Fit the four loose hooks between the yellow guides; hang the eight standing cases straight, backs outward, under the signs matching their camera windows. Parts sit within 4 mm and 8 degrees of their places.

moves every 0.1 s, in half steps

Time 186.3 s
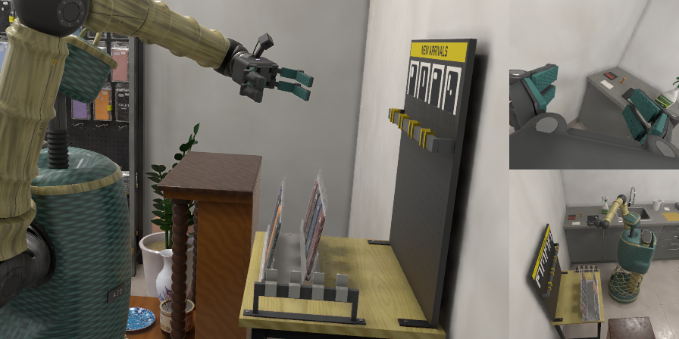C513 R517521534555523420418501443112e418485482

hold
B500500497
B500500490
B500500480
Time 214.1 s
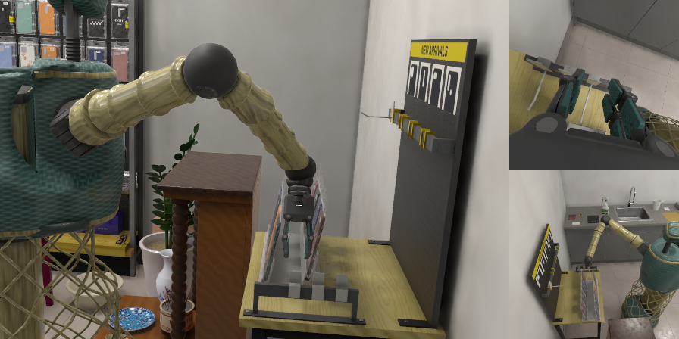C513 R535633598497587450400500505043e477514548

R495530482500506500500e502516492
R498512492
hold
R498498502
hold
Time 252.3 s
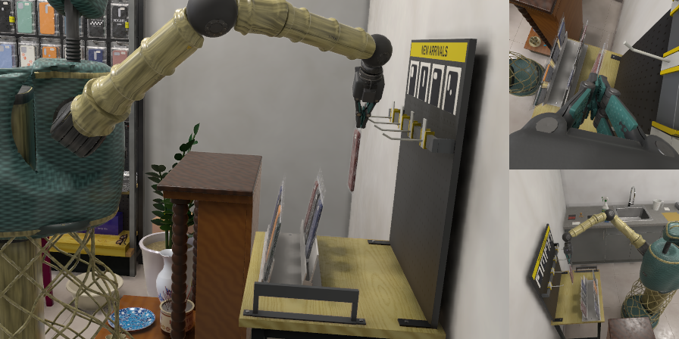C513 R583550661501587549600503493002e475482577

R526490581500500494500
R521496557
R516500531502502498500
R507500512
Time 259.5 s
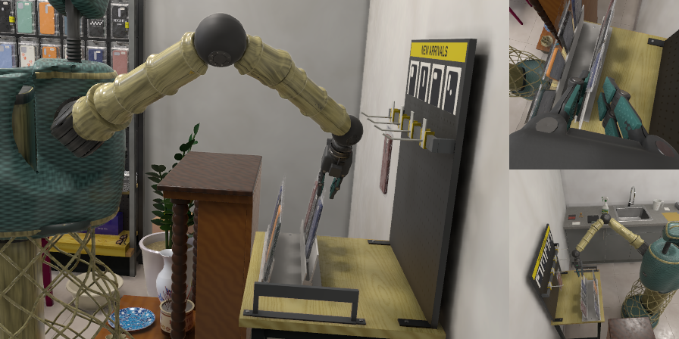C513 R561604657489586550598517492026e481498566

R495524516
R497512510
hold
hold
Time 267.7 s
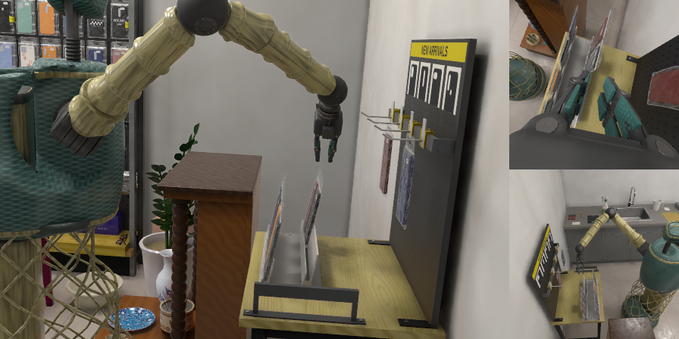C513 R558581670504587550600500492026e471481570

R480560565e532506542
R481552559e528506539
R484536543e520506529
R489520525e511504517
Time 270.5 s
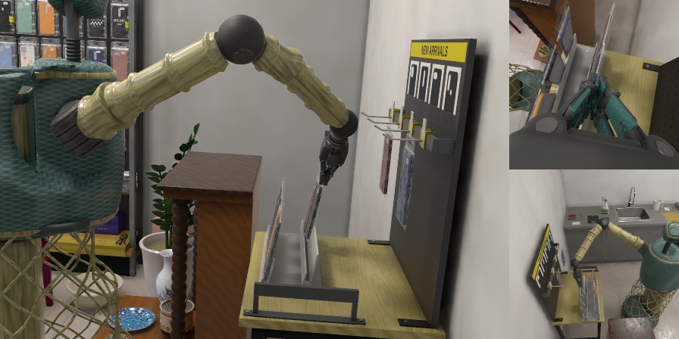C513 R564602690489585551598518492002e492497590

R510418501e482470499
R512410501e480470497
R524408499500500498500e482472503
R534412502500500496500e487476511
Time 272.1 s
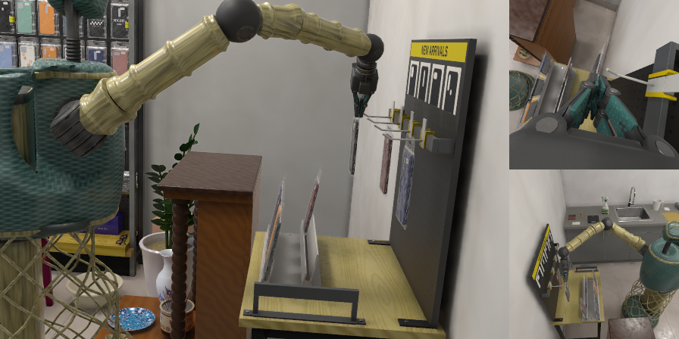C513 R590549709504587550600500492002e489484614

hold
hold
hold
hold
hold
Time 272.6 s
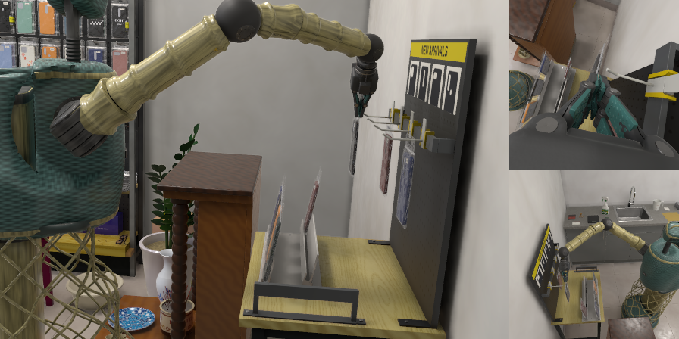C513 R590549709504587550600500492002e489484614

hold
hold
R508502498
R516504495
R522510497
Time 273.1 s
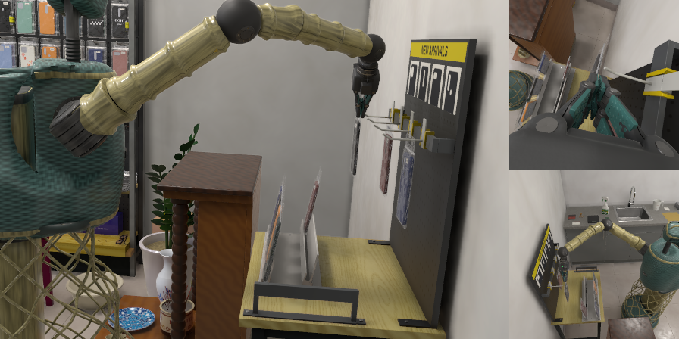C513 R592549709504587550600500492002e490485614

R526514499
R532516500
R536516500
R544512498
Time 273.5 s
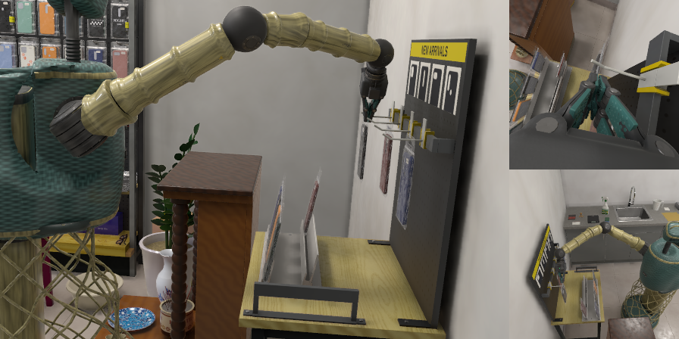C513 R599553708504587550600500492002e494491618

R550506497
R546502498
R540502500
R528502498
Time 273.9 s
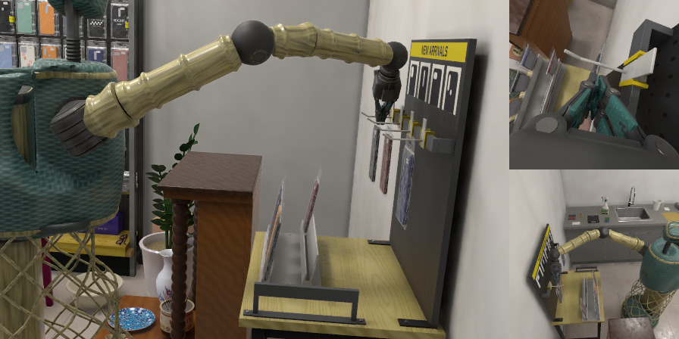C513 R610554707503587550600501492002e499499626

R516500499
R508500500
R504500500
hold
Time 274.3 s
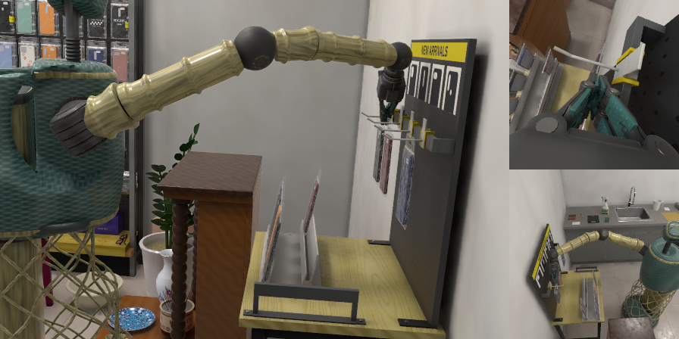C513 R612554707504587550600500492002e501502628

hold
hold
R500500500500500500510
R500500500500500500503
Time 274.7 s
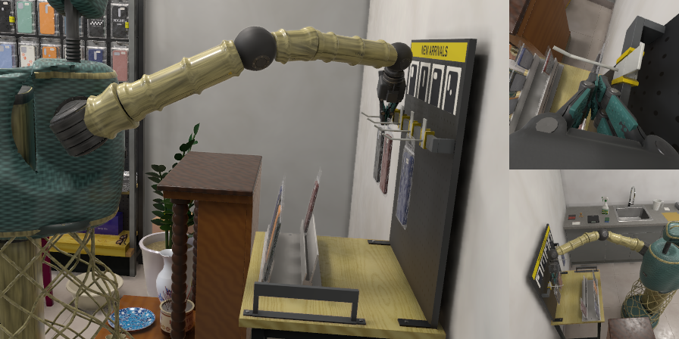C513 R612554707504587550600500492010e501502628

R500498500
R498488494
R495476488
R491456480e491484482
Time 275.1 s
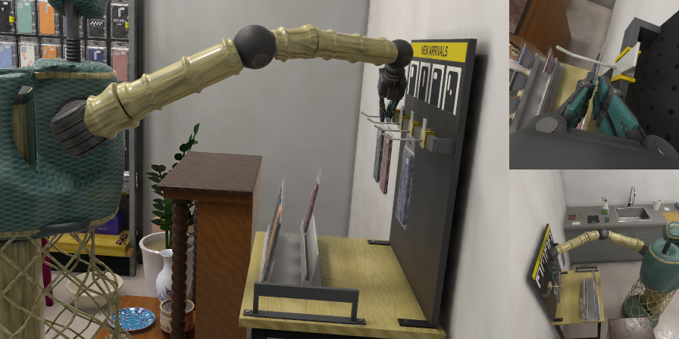C513 R612552706504587550600500492008e500501627

R481442479e485470475
R450450497e468444464
R419472520e455430454
R403498529e453434450
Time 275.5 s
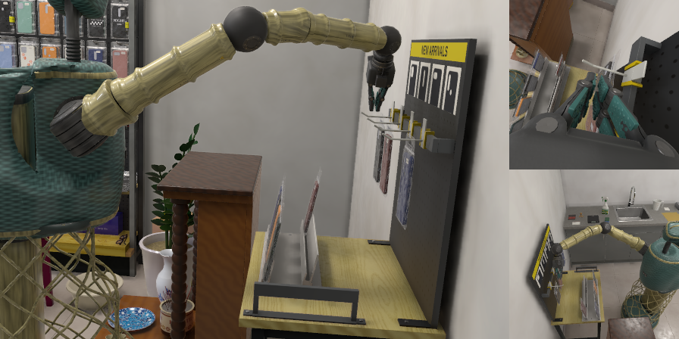C513 R599542706504587550600500492008e494490619

R403522523498500500518e455444450
R413546513
R422562506
R432574502
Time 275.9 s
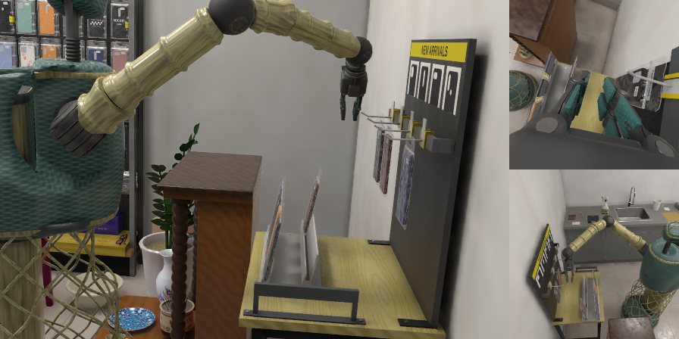C513 R581554709505587549600499492026e485480609

R436580501
R442584501e498506472
R446586503
R448590507
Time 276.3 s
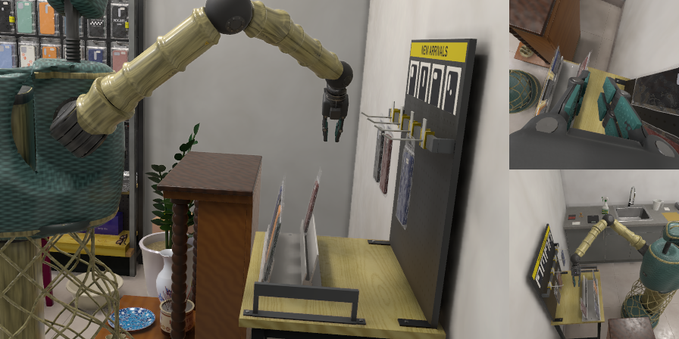C513 R569570709504587549600500492026e483480603

R451586511
R453578515
R455568516e512512503
R467548512e510512501
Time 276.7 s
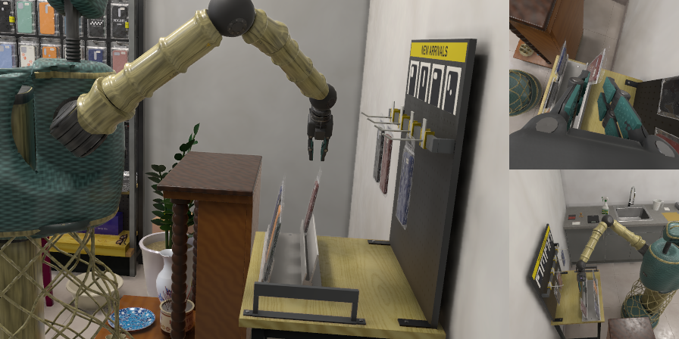C513 R558589712504587549600500492026e485481604

R480530507e506506504
R490512505e502502504
Re502502502
hold
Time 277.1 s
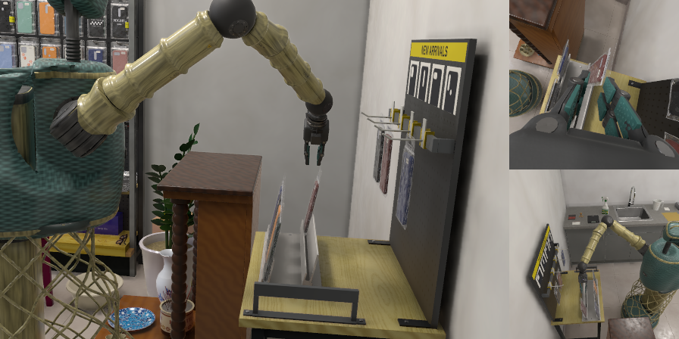C513 R556592713504587549600500492026e486482605

hold
R508508504502500504500
R519520511503500510500
R535538518501498518500
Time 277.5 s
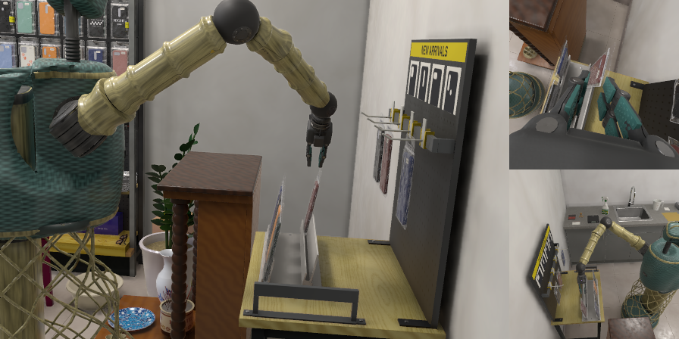C513 R559595714499587550600505492026e489486605

R545552524501500524500
R533556526501500520500
R515552525501500510500
R501538524
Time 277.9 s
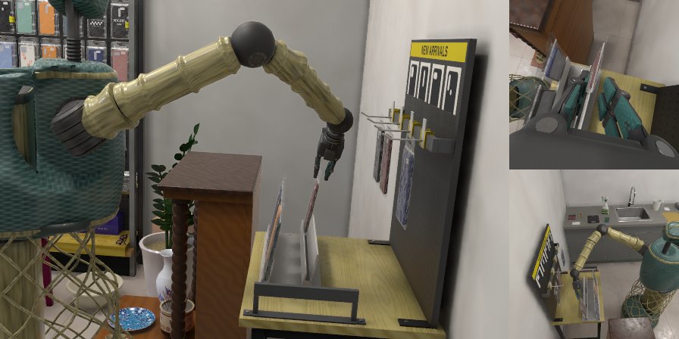C513 R565606719488586550598518493026e498499613

R495524518502500500500
R497512510
hold
hold
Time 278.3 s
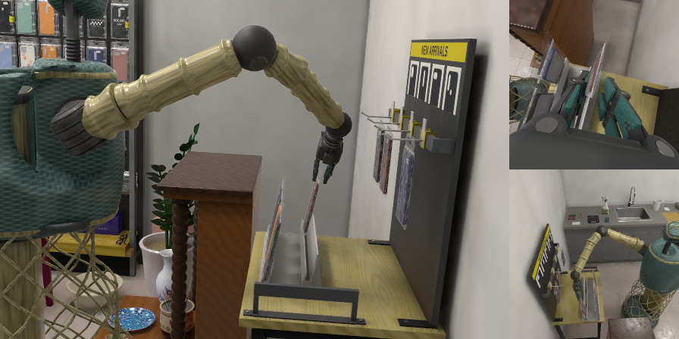C513 R565609721488585551598518493026e500502614

R498498500500500500474
hold
hold
hold
R500498500
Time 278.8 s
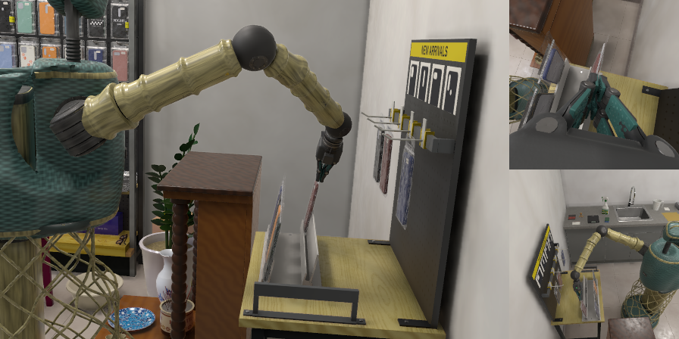C513 R565609722488585551598518493001e500502614

R502486500
R504470502
R506444502e488478497
R510422499e484470493
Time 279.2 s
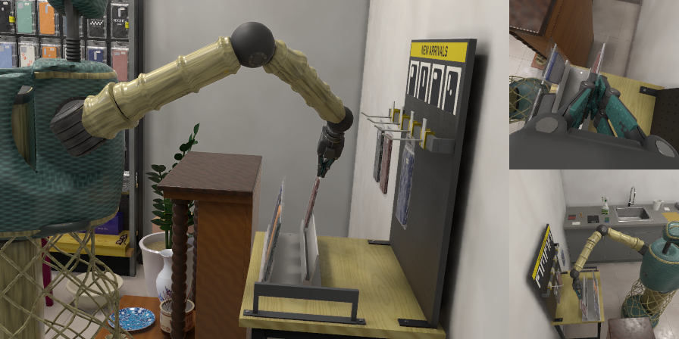C513 R566602722488585551598518493002e498499614

R512406491e477462491
R509406481e475462483
R503418452500500498500e470464458
R498438422500500496500e466466434
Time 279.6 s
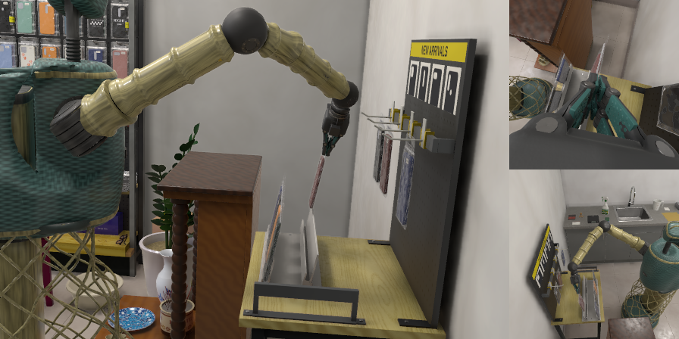C513 R568583716489586551598517492002e492490609

R495450404500500496500e464472422
R497452402500500496500e464476424
R501454404498500496500e462480426
R503456404498500494500
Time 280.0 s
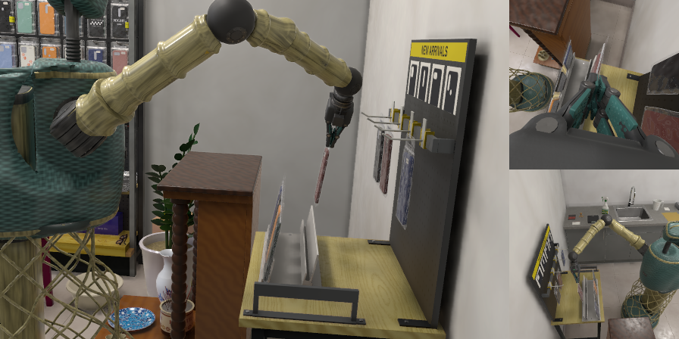C513 R567572695493586551599513492002e484485592

R505456404498500494500
R507456401500500494500e462492434
R511458401500498492500e464498434
R515460401498498492500e467500440
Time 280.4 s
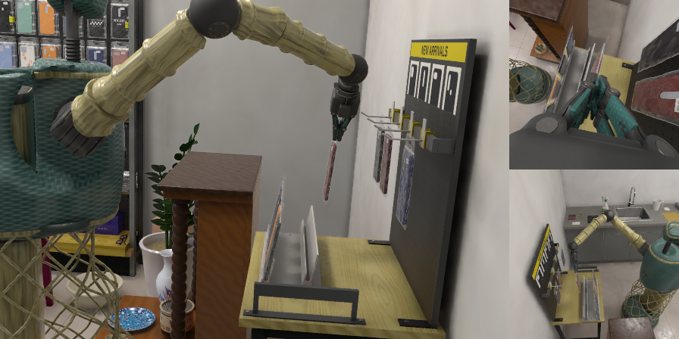C513 R569563673497586551599508492002e475482576

R519460405498500494500e471502445
R523462405498500494500e473506451
R527466404500500494500e480510457
R533468408500500496500e486514465
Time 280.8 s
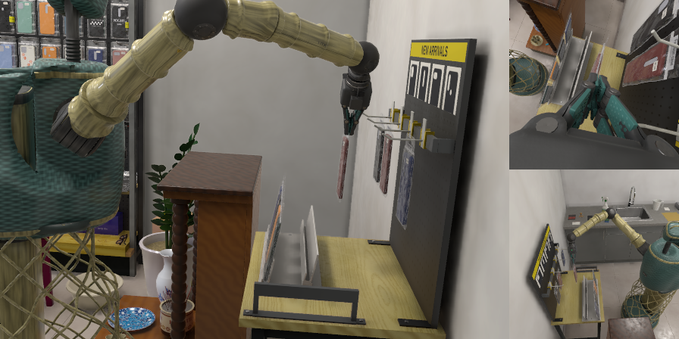C513 R573555654501587550600503493002e469484565

R541472416498500496500e497516478
R546478427e505516488
R538486454
R527494477500500498500
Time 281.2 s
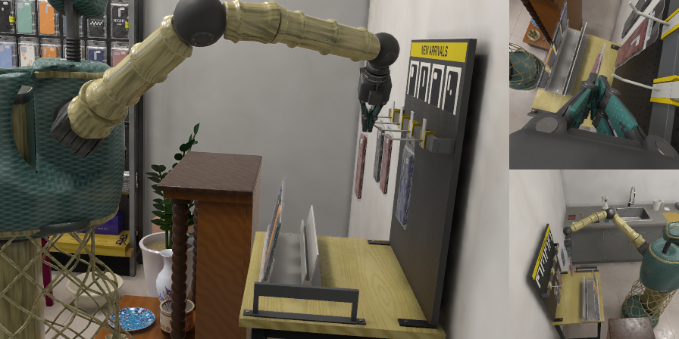C513 R582550636503587550600501493002e470487561

R514498491
hold
hold
hold
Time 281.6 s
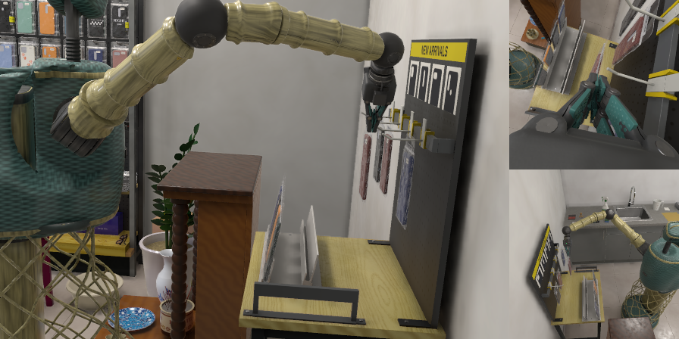C513 R585549633503587550600500492002e471488562

hold
hold
R498498504
hold
R498498504
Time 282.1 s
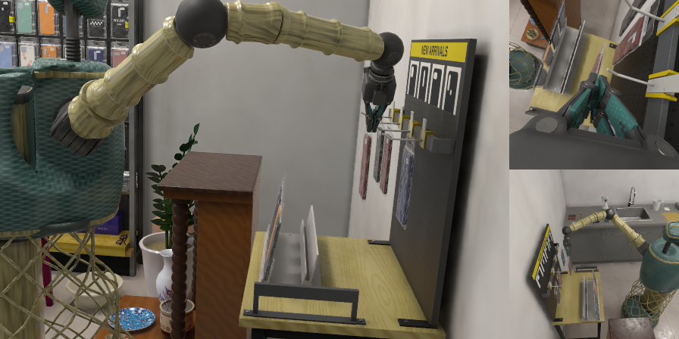C513 R585549634503587550600500492002e471488562

hold
hold
hold
R506500502
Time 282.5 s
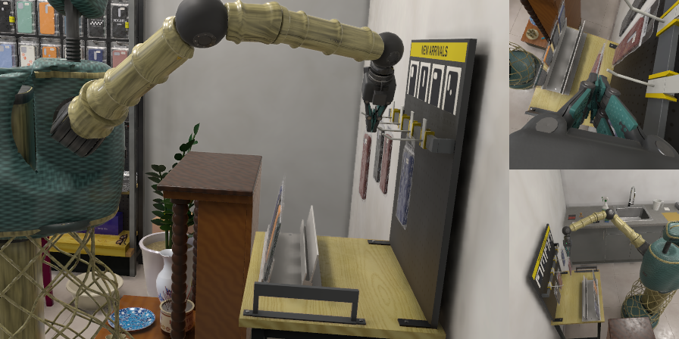C513 R585549634503587550600500492002e471488562

R516502501
R524508501
R528512498
R530516498
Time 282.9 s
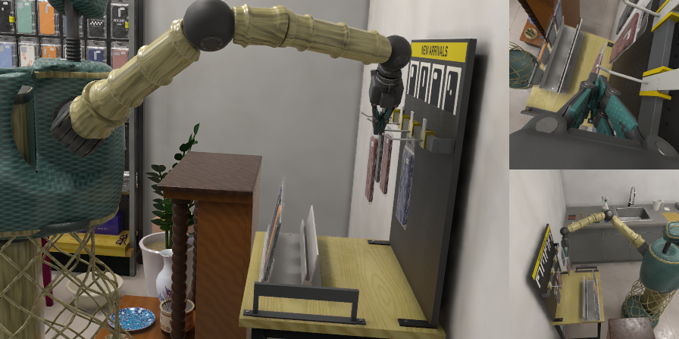C513 R591551634503587550600501493002e475490565

R536518498
R544510498
R548504499
R546502500e534526530
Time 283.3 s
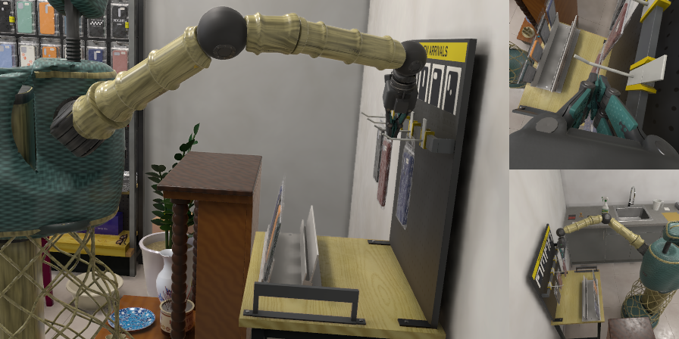C513 R600554633503587550600501493002e482494571

R540502498
R528502498
R516502499
R508500502
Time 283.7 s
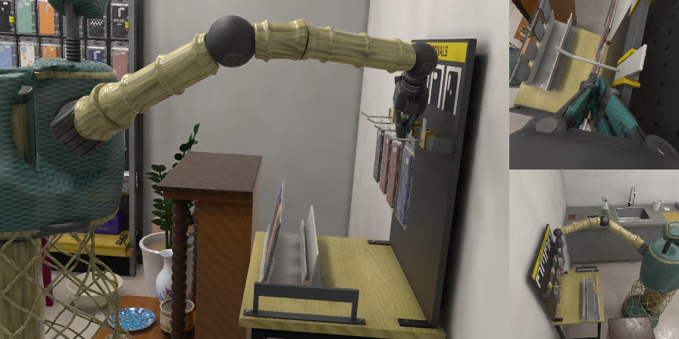C513 R606554632503587550600501493002e487498576

R504500502
hold
hold
hold
R498500502498500500510
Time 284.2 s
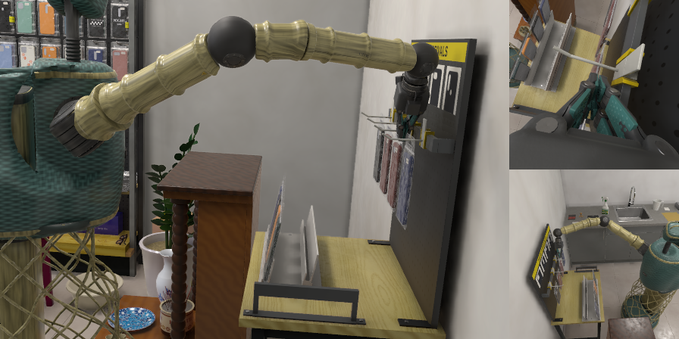C513 R607554632503586550600500493002e487498577

R498500502498500500503
R498494500
R500480492
R493462484
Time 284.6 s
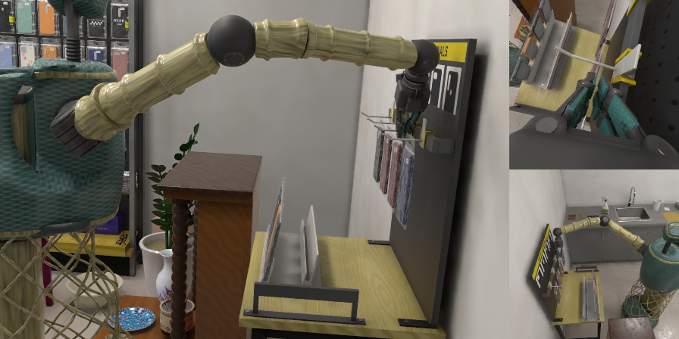C513 R607553631503587549600501493008e487498577

R481444481
R453446489
R420468508500500502500e441462445
R399492516e430466430
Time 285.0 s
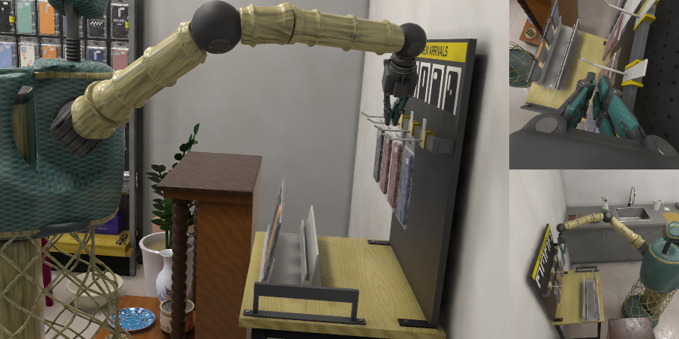C513 R597543630503587549600501492008e478491570

R394512512500500502500e430472430
R398528504500500504500e432484430
R400540497500500506500e438494431
R401548491500500506518e442502435
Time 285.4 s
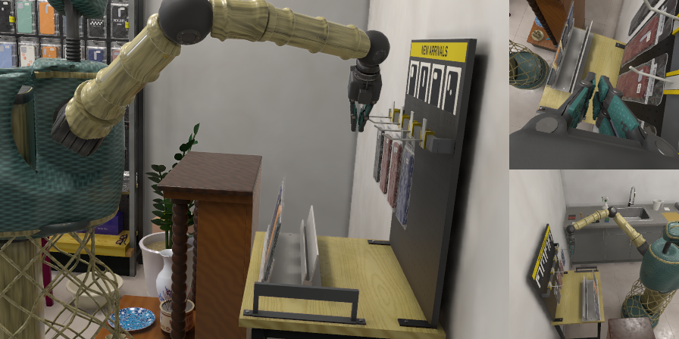C513 R572550630502587550600503492008e463486554

R405552489500498506500e447510439
R409556487500498506500e451518441
R411562485500500506500
R415566485500500506500
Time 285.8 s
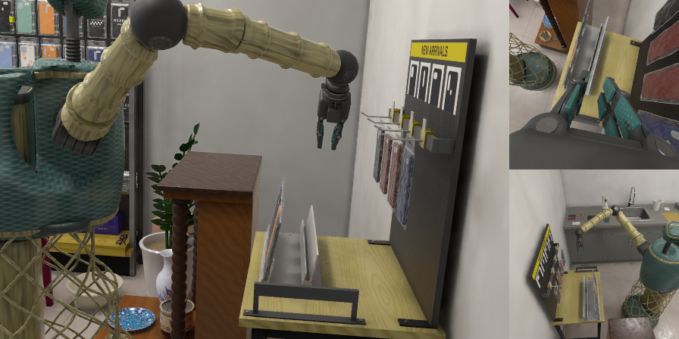C513 R554561627499587550599506492026e451489540

R417566484500498506500e459528448
R417568484500498506500e461534448
R419572486500500506500e461532454
R421572488e466532460
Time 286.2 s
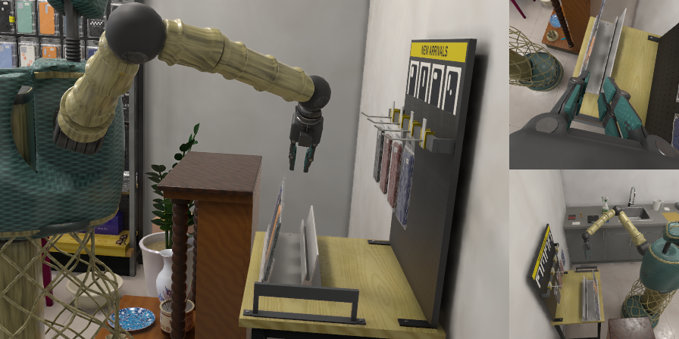C513 R536577624496586551599510492026e442496529

R423572492500500504500e468530464
R436564497e477524473
R456544500e487516485
R470530502498498502500e494510492
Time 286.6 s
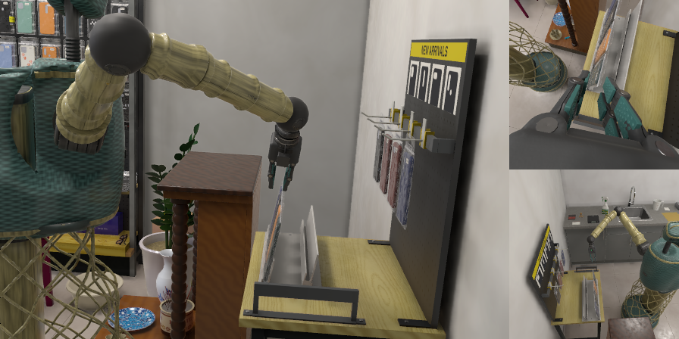C513 R522590623495586551599511492026e436502522

R472528504e495516490
R472528504500500502500e494562466
R474526503e495594452
R480522501e496588460
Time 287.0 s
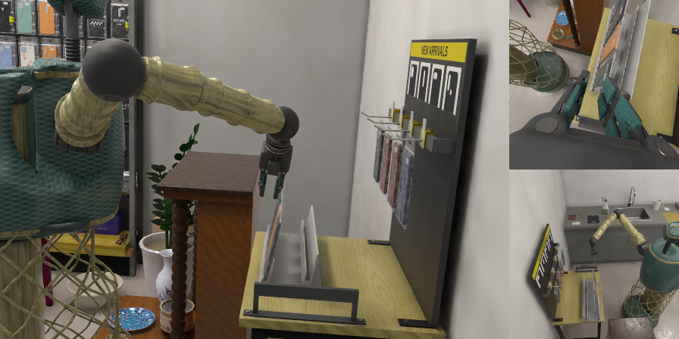C513 R516596623493586551599512492026e434514516

R488514503e499552480
R494504506e500518494
R496498506498500500500e502502502
hold
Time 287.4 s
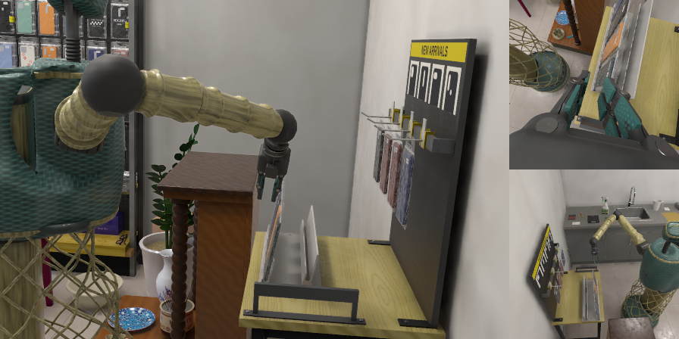C513 R514598623493586551599512492026e434520513

hold
R504504504
R514512503500500502500
R528524504500500504500
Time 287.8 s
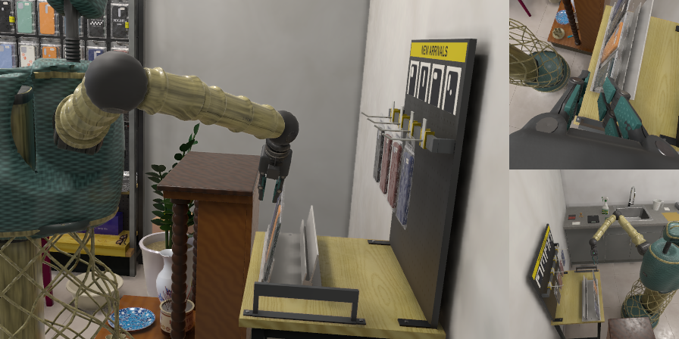C513 R516600624492586550599513493026e436519514

R541534514500500506500
R545542522500500506500e560490535
R541544524500500504500
R527542523500500502500
